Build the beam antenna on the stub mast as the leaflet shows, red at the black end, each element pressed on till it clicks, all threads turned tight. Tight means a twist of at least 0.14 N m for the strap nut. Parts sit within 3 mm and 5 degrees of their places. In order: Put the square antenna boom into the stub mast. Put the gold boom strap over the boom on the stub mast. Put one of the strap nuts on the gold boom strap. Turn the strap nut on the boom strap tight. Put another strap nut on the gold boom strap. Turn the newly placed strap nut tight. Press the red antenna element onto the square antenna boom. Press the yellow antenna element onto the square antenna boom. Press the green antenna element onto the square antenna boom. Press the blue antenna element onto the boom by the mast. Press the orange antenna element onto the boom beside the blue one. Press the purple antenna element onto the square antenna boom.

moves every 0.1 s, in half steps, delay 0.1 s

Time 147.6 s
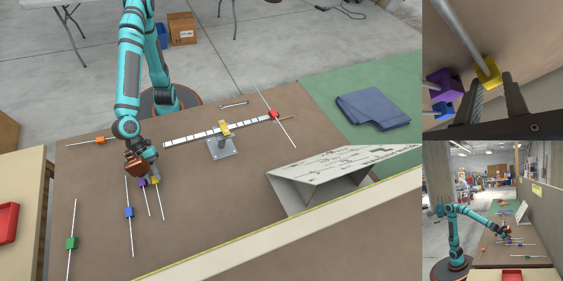C558 R448685317540568438592475532026

R491448497
R494470500
hold
hold
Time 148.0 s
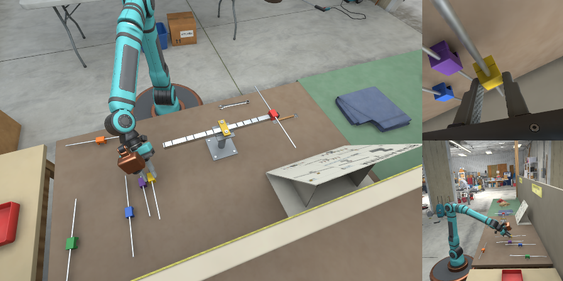C558 R446679317540568438592475532026

hold
hold
R501466503
R503434503
R510398508
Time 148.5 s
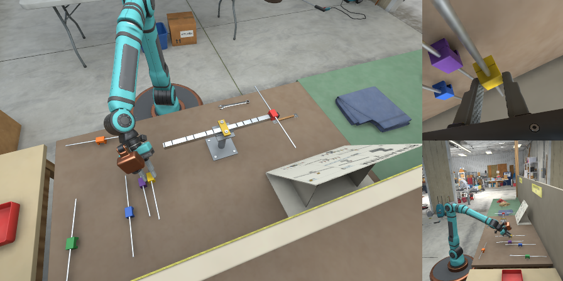C558 R446678317540568438592475532026

R521378513
R541372522
R559376533
R580394544
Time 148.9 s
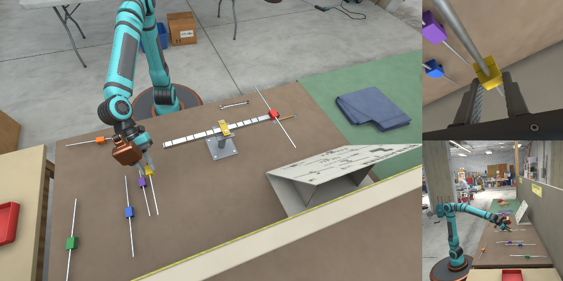C558 R450659318539568438592476532026

R598412554
R612434561
R619452566
R625468568
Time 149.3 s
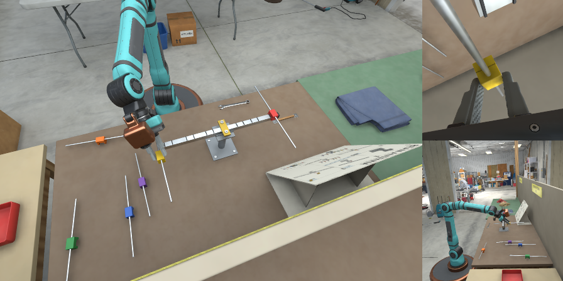C558 R465645326539568438592476531026

R626478570
R628484571
R628486571498500499500
R628486571
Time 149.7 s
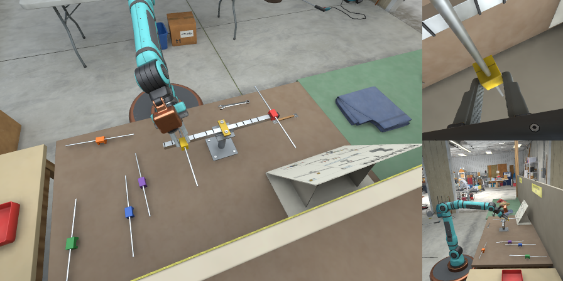C558 R485642337539568438592476531026

R628486570
R628486570
R628488570
R628486570
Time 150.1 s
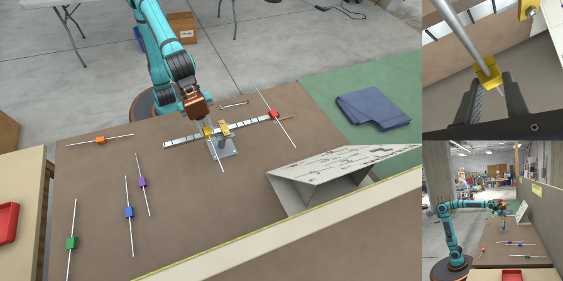C558 R505640347538567437592476531026

R626488570
R626490570
R626496572
R626504572
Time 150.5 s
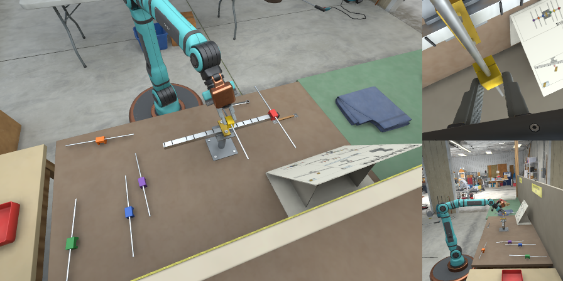C558 R525639358538567437592476531026

R623516568
R607532559
R585548547
R555554531
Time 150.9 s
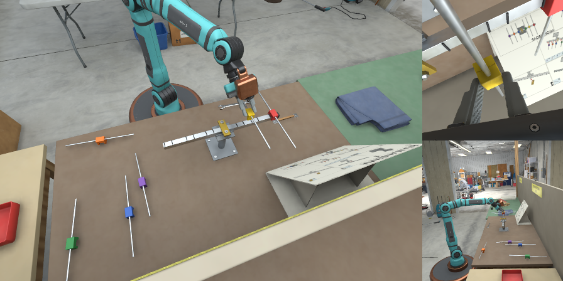C558 R543642368538567437592477531026

R530552518
R509536510
hold
hold
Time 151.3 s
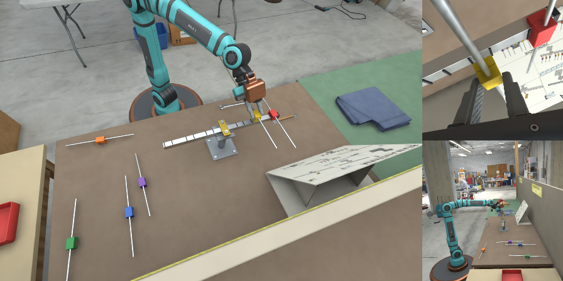C558 R549650371539567437592476531026

hold
hold
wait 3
R496498501
hold
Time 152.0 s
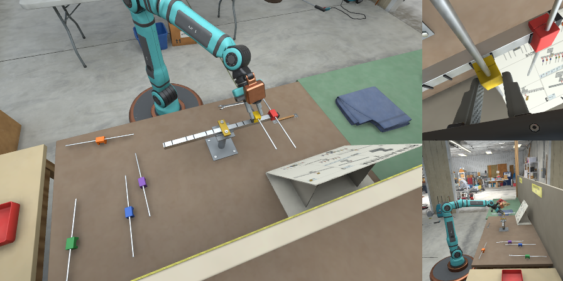C558 R549651371539567437592476531026

hold
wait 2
R497500501
R496502501499500502500
R496506501497500503500
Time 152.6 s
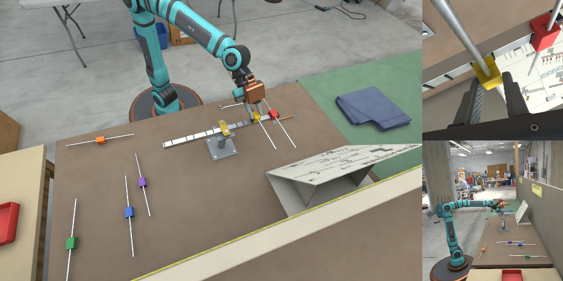C558 R549651371539567437592476531026

R497510501
R499512502
R499512502
R497512501
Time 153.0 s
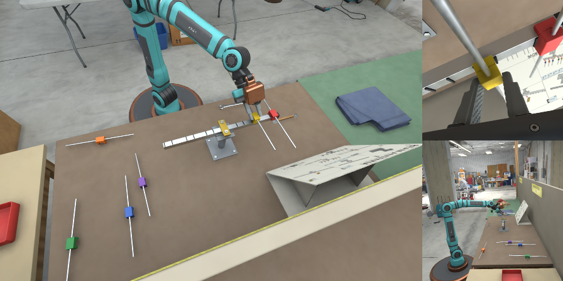C558 R548653371538567436592478531026

R497512501
R498512499
R498510499
R498512499
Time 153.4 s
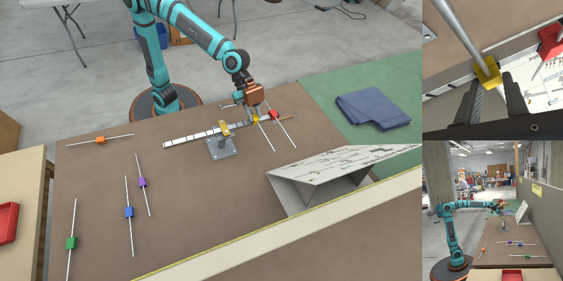C558 R548655371538567436592478532025

R500514500
R501518498
R501522498
R501526496
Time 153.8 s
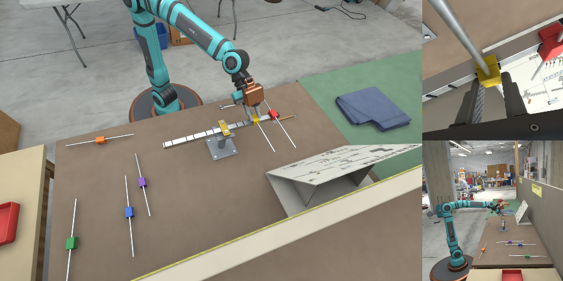C558 R548655371538566435592478532024

R500498500500500500500
R499498502504500501500
hold
hold
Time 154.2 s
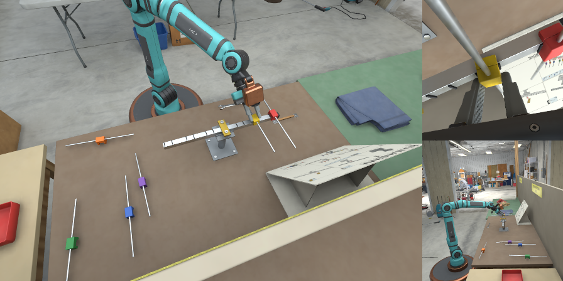C558 R548655371538566435592478532024

hold
hold
R497498501502502501500
hold
R497496501497502508500
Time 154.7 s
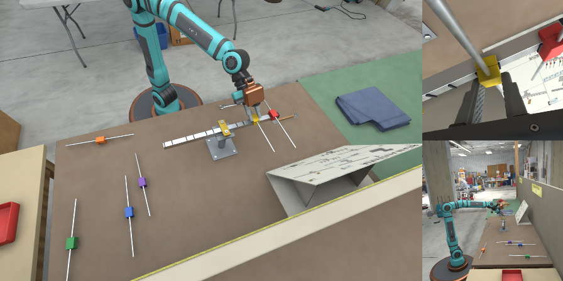C558 R548655371538567436592478531024

R499496502491500514500
R499494502487500521500
R499494502487502521500
R499494502490502516500
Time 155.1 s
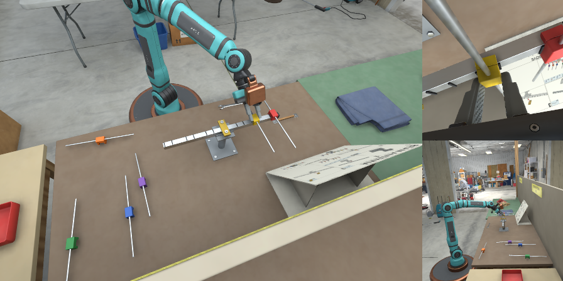C558 R548655371533567434594485532024

R497494501
hold
hold
hold
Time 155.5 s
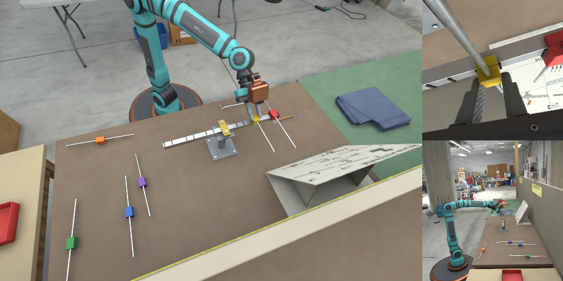C558 R548654371528566431595493531024

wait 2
R497500501
R497502501
R497504501
R498506499
R498508499
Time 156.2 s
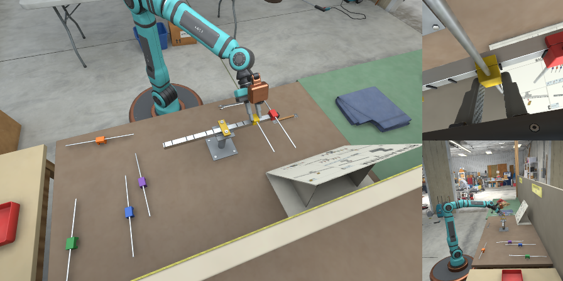C558 R548655371528566431595493531024

R498510499
R499512497
R499516497501500503500
R501520498
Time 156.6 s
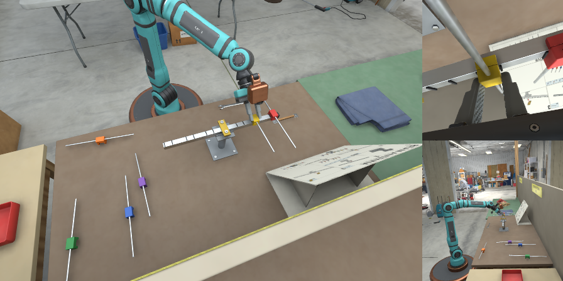C558 R548655371529566430595492532024

R499522496
R499524496
R498498499500500500500
R497498501503500499500
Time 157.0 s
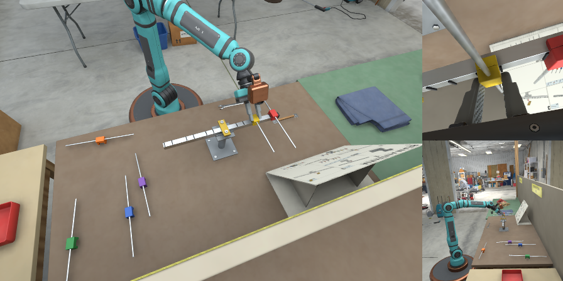C558 R549655371528565430595494531024

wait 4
R497496501503500499500
R497494501
hold
hold
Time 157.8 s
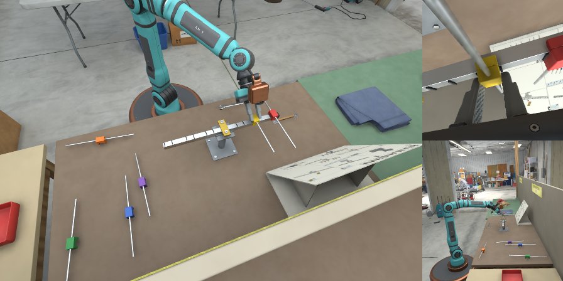C558 R549655371528566430595494532024

hold
R497496501500500500500
hold
hold
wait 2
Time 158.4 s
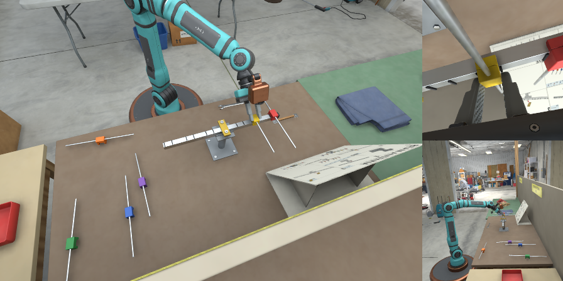C558 R549655371527566430595495532024

hold
hold
hold
R497498501501500498516
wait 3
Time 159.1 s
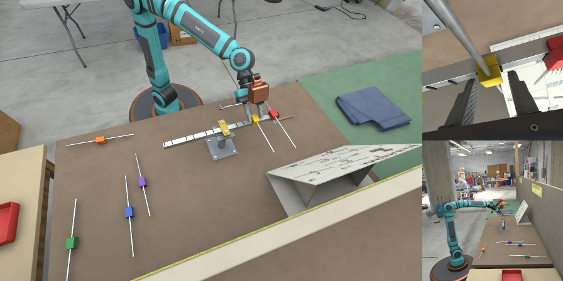C558 R549655371528566430595494532040

R497492501
R497476501501500498500
R496456501501500498503
R489440496
R473434487
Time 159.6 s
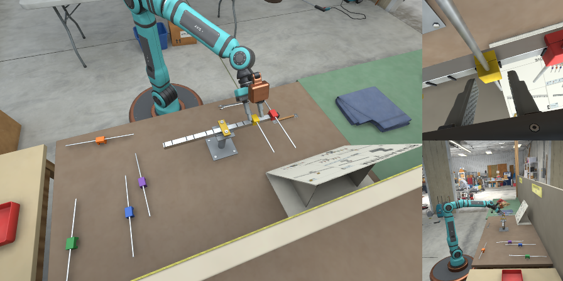C558 R548652371528566431595493532043

R440444465
R411460445497502501500
R388482431
R377498425
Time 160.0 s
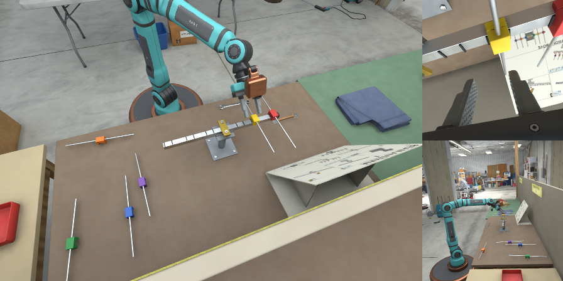C558 R539644365528566430595493531043

R373512424497502501500
R371520424
R374524423496504501500
R374524423
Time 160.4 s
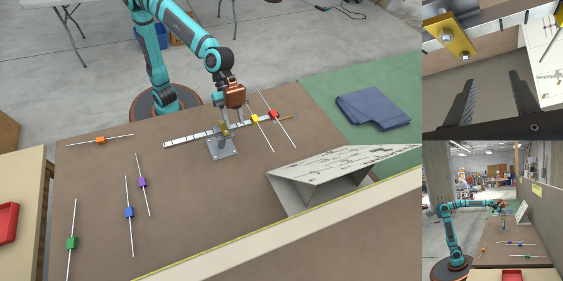C558 R523645354527566430595494531043

R373524423
R373524424497502501500
R373526424497502501500
R373526424497504503500
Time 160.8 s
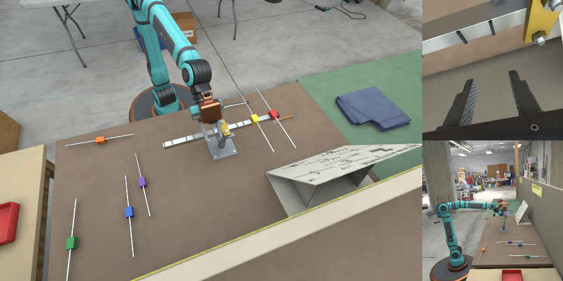C558 R501650341526565429595494530043

R373526422
R373526423495504503500
R375526424
R374526424
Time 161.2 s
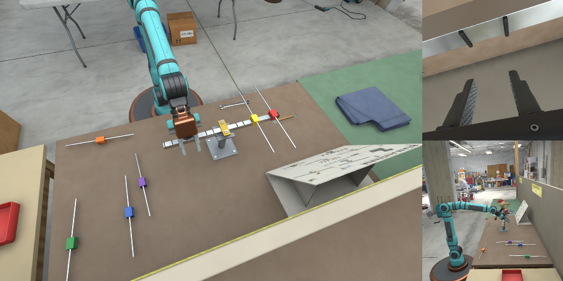C558 R481655328525564427596496529043

R374524425498502501500
R373526422498504501500
R375526423
R374526424498504501500
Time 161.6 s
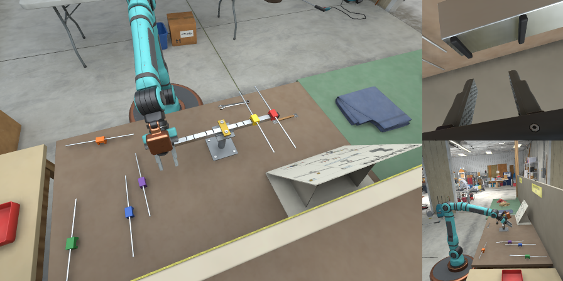C558 R462659316524563426596496528043

R374526424
R374526425495502503500
R374526425
R375526426
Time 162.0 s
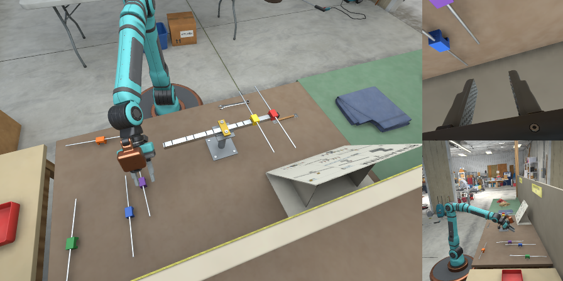C558 R442663304523563425596497527043

R376526424498504501500
R376526424498504501500
R376526424
R375524425498502501500
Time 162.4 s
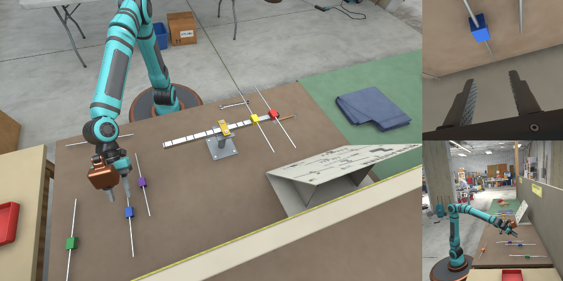C558 R422668291522562425597498526043

R377526424498502501500
R377528424495504503500
R380530423
R383532424
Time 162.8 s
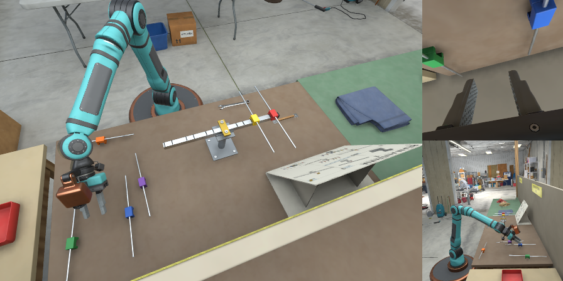C558 R403673279520561424597499525043

R396536428
R413540435
R441540446
R465536460
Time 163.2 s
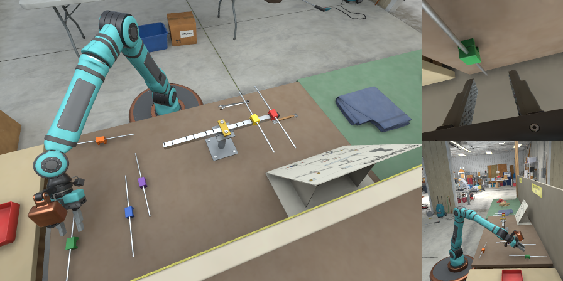C558 R387679267520561423597500525043

R485524476
hold
hold
hold
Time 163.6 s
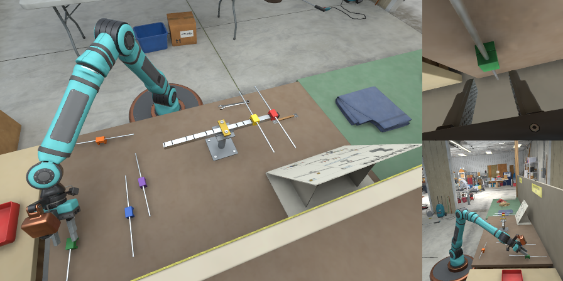C558 R384683263520561423597500524043

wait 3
R503496503
hold
R503496505
hold
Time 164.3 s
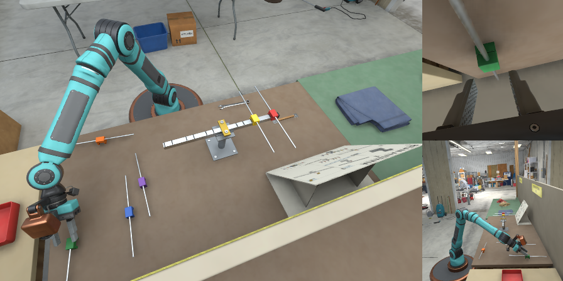C558 R384683263519560423597500524043

hold
R501496502
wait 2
R502504499
R501518494498502500500
R502528492
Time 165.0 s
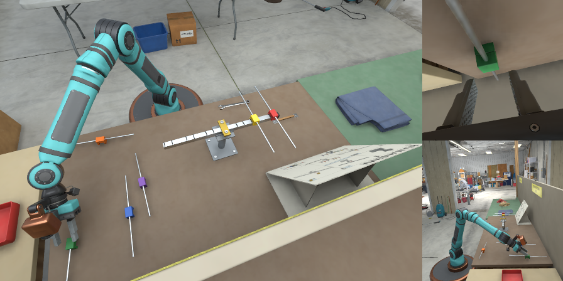C558 R384684263519560423597500524043

R502530490
R501520494
hold
hold
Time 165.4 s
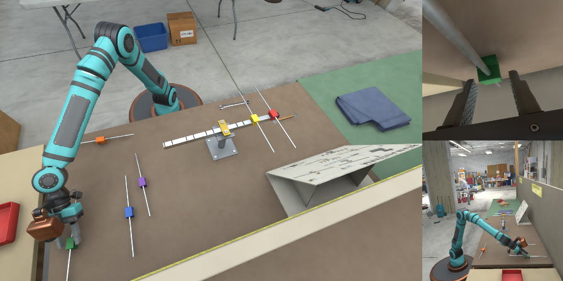C558 R385688261519560422597500523043

R501498502500502502460
R501498502500502500460
R501498502500500500460
hold
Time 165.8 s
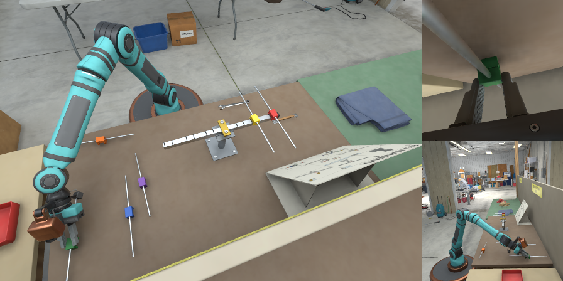C558 R385689261518560422597500523024

hold
R501484502
R501462502
R501440502
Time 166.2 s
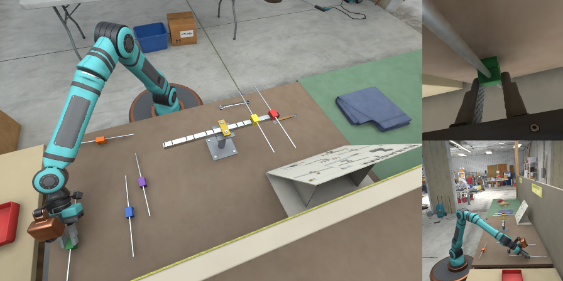C558 R385687261519560422597500523024

R501428502
R501438502
R501460502
R500478502
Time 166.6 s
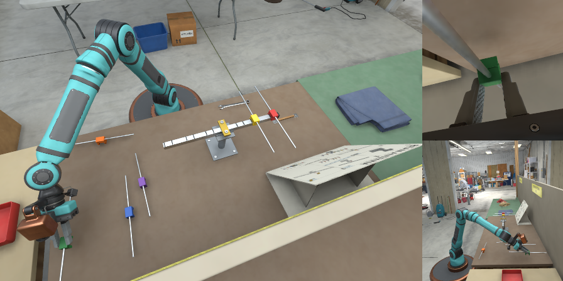C558 R385679261519560422597500523024

hold
hold
hold
R522480520
R547464538
